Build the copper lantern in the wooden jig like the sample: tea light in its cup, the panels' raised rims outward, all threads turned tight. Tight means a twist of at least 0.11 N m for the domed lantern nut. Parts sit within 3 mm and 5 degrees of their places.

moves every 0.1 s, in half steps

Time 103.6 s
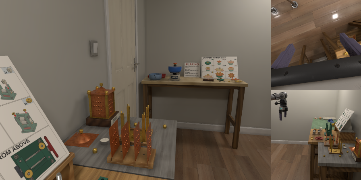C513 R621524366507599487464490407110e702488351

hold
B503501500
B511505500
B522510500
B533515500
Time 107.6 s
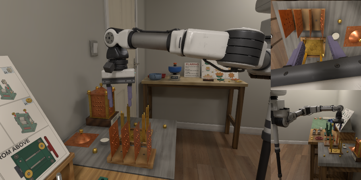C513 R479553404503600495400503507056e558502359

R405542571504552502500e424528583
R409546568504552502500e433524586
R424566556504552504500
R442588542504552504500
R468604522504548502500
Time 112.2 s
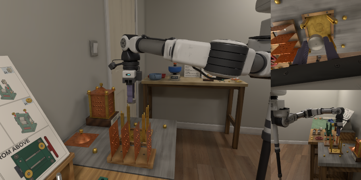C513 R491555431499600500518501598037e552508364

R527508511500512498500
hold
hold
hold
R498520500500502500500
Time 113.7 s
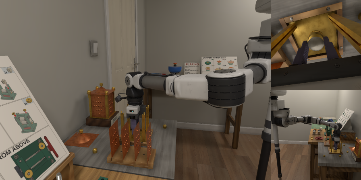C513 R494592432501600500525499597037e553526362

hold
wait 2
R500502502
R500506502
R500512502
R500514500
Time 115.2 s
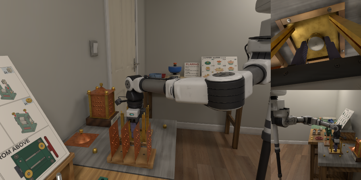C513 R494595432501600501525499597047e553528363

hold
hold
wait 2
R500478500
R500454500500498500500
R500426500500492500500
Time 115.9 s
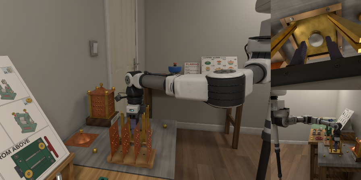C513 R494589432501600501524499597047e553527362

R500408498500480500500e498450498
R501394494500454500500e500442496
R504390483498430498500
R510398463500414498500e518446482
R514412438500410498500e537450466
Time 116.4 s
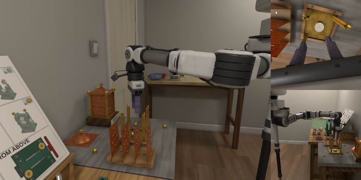C513 R495565429501600500480500598047e555513360

R521438413500408500500e557462450
R523462399498410500500e566474445
R524482389498410500500e572484444
R524494389500412498500e573492448
R525502395500422498500e570498454
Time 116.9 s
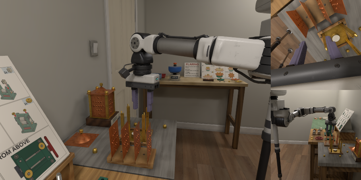C513 R501556401501600500412500547047e571507347

R522504407500438500500e562498463
R515516438498462500500
R507526467500482500500
R501522490
hold
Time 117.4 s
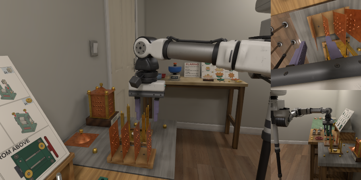C513 R504559389500600500403500524047e581509341

hold
hold
R506512499498500498481
R512522499
R512530499
R508530499
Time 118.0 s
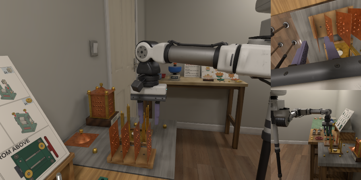C513 R506563389501600499403501524033e582511341

R504530500
R502526500
R500516500
R500506500
hold
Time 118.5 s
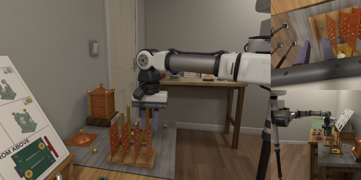C513 R506568389501600499403501524028e582514340

hold
R500500500500502500472
hold
R500500500500500500500
hold
hold
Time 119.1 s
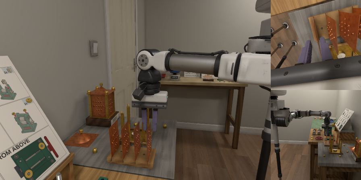C513 R506569389501600499403501525014e582514340

hold
hold
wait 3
R500482500
R500462500e500472502
R500438500500498500500
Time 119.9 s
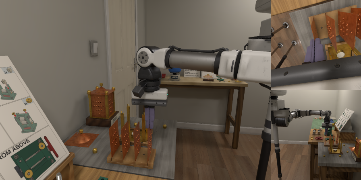C513 R506566389501600499403501525000e582512340

R500422502500492500500
R499404506500470500500
R498394514500446500500e490434517
R494396535500430500500e481426526
R490408559500424500500e470428535
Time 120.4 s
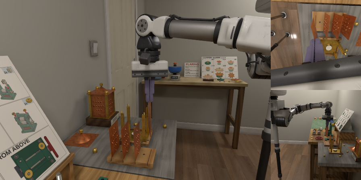C513 R505541392501600500400501492000e580498343

R485434584500422500500e457440545
R483456600500420500500e449446552
R482480611500420500500e446454556
R482492613500420502500e446460560
R482500615500420502500e440476563
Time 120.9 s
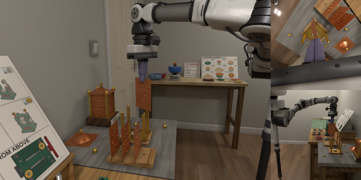C513 R501531417501600500429500430000e568484357

R482500613500422500500e434496563
R483500604500432500500e440500563
R486504592500448500500e454494559
R491514563500468502500
R496524535500486502500
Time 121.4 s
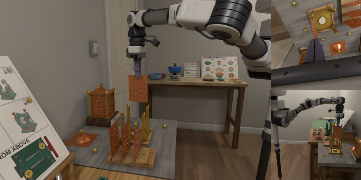C513 R497532442501600499474499404000e554482372

R497522510
R498510502502500500500
hold
hold
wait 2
R500502498
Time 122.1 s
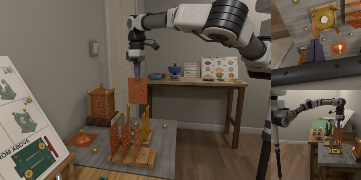C513 R497535443501600500475500403000e553484372

R500506496
R500512498
R500516500
R500518500
R500518500
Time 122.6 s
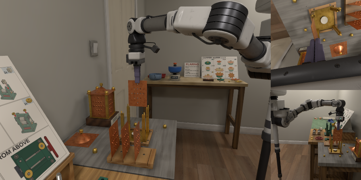C513 R497538443501600500475500403000e553486371

R500522500
R500528500
R500538500e496512498
R500548498e496514496
R500556500e492524497
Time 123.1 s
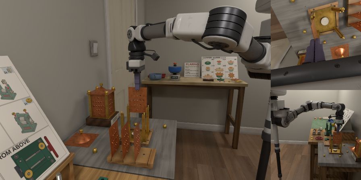C513 R497547443501600500475500403000e552489371

R500562500e491530495
R500564500e492530497
R500564498e492526499
R500562500
R500556500
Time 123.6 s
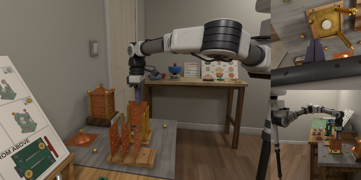C513 R497562443501600500475500403000e550496369

R500542500
R500526500
R500512500
R500504500
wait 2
R500502500500500500528
hold
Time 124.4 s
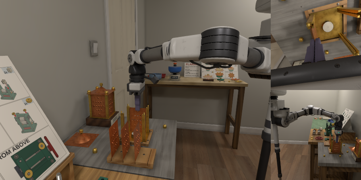C513 R497570443501600500475500403000e549500369

hold
hold
R500500500
hold
hold
hold
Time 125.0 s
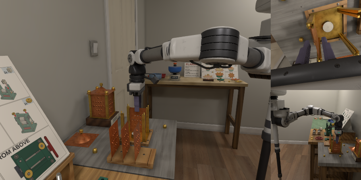C513 R497570443501600500475500403028e549500369

hold
hold
R500480500500484500500
R499460494500468500500e508470501
R499444474500450500500e521458490
R499446450500438500500e534456476
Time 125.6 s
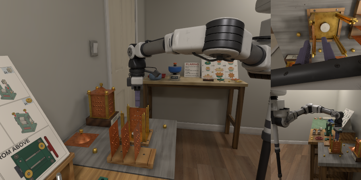C513 R497562440501600500501500400028e551495368

R500462422500428500500
R500484401500422500500
R498498390500420500500
R498502390500420498500e554486456
R498502390500420500500e551504454
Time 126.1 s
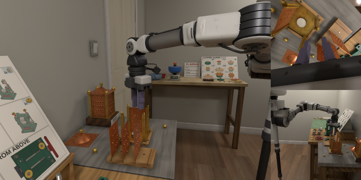C513 R497558414501600500564500424028e565490357

R496500392498420500500e549516454
R497502400500426500500e544512463
R499502414500436500500
R500510440500450500500
R500516466500464500500
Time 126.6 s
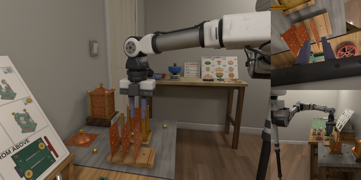C513 R496559393500600501594500467028e575492348

R499516486498482500500
R499506494498494500500
R500500500
hold
R498502500
R498516502
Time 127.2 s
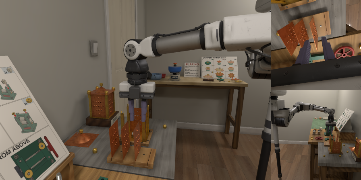C513 R496561392500600500597500475028e575492348

R498528502
R500536502
R500532502
R500520500
hold
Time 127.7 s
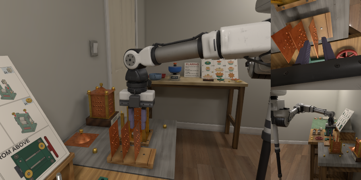C513 R496568392501600500597499475028e574496347

R500502500
Re500494502
hold
hold
R500498500502500500472
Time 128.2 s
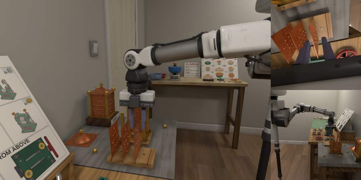C513 R496568392500600500597500475028e574495348

hold
R500500500500500500500
hold
hold
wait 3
R500484500
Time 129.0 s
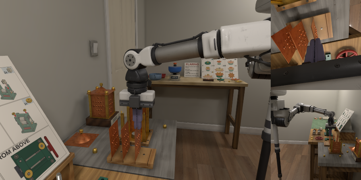C513 R496568392500600500597500475000e574496348

R500464500
R500442500
R500428500e507464507
R500410504e505470508
R501398510e503480506
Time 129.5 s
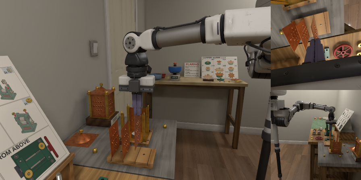C513 R496553392500600500597500475000e576489349

R507398525
R511404543
R517426569e480486520
R522450588e470496523
R525478602e467494528
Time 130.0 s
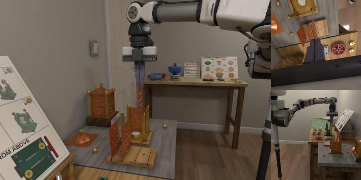C513 R499532405500600500597500475000e573485353

R525490606e467484532
R527500600e467486532
R523504584500500500500e465504528
R514516555e467530514
R507526529e476534505
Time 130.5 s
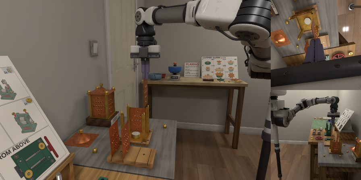C513 R505531427500600500597500475000e564485360

R503522512
hold
hold
hold
R496504498
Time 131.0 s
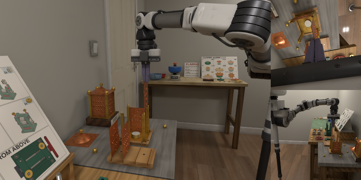C513 R505535429500600500597500475000e563488360

R496508498502500500500
R498512500
R500514500
R500518500
R500520500
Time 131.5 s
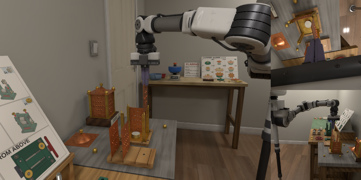C513 R505538429500600501597500475000e562490359

R500522500
R500528500
R500538500
R500548500
R500556498e497522494
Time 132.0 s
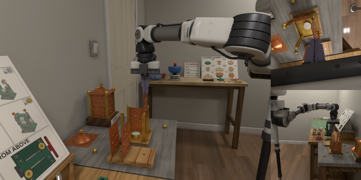C513 R505547429501600501597500475000e561494358

R500562498e496522496
R500564498
R500566500
R500562500
R500556500
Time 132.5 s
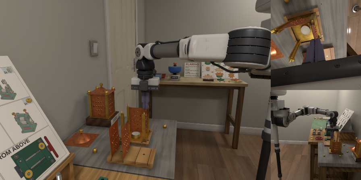C513 R505565430501600501597500475000e560502357

R500542498
R500528498
R500514498e498500502
hold
hold
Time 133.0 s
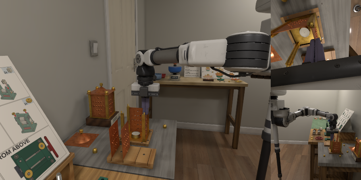C513 R505569430500600501597500475000e560504356

R500502498500500500528
hold
hold
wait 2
R500500502
hold
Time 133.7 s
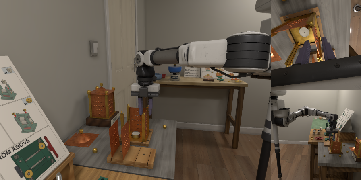C513 R505570429500600501597500475028e560504356

hold
hold
R500480498
R497458494
R488444477
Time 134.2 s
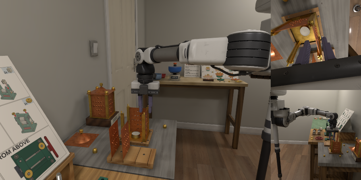C513 R505566429500600501597500475028e560503356

R475444456
R460464430e521484486
R452484413e520496484
R448498405e518504484
R448500405498500500500e511510489
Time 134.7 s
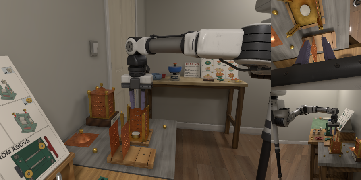C513 R496558414501600501597500475028e565500353

R452500413e509508491
R459502422e507506493
R470510445
R482518468
R493516489
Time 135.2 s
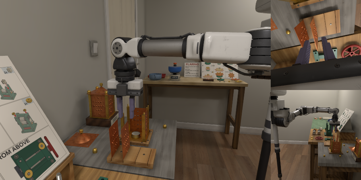C513 R486560395501600500597499475028e566503351

R498506496
hold
hold
R500514502
R500530504
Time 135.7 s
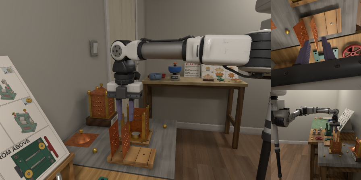C513 R486561394500600500597500475028e566504351

R500538504
R500534502
R502520500
hold
R500500500
hold
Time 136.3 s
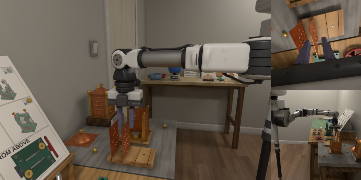C513 R486568395500600500597500475028e566507351

R500500500500500500472
R500500500
hold
hold
hold
hold
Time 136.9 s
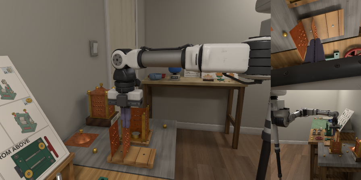C513 R486568395500600500597500475001e566507351

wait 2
R500482500
R500460500e504474502
R500432500500510500500e501464506
R500416500500526500500e501460508
R500406500500558500500e503462508
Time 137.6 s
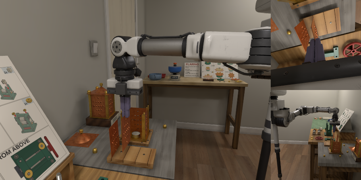C513 R486556395500600500595500467000e566501352

R500404502500586500500e499464510
R504408518500602500500e494468515
R506418536500604500500e486474520
R513444563500604500500e480486522
R517470581500604500500e473496525
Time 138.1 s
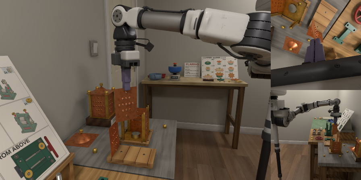C513 R487535402500600501539501408000e564494356

R520490588498598500500e471506525
R517498583500586500500e471508525
R515506567500560500500
R511508547500532500500
R505506524
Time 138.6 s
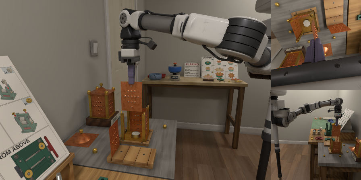C513 R491535420500600500476500403000e558496361

R501502508
hold
hold
R502504500
R504510500
R502514500
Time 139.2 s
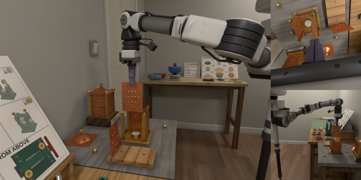C513 R492536421500600500476500403000e557497361

R500516500
R500518500500502498500
R500520500
R500522500500500500500
R500528500
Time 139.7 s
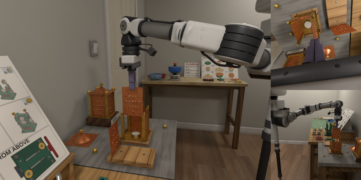C513 R492540421501600500475500403000e557500360

R500538500e503510494
R500546500e501516494
R500554500e501526492
R500562500e501532492
R500566500
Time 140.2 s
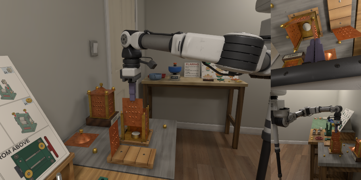C513 R492552421501600500475500403000e557505359

R500566500
R500562500
R500556500
R500542500e500520498
R500528500e504508496
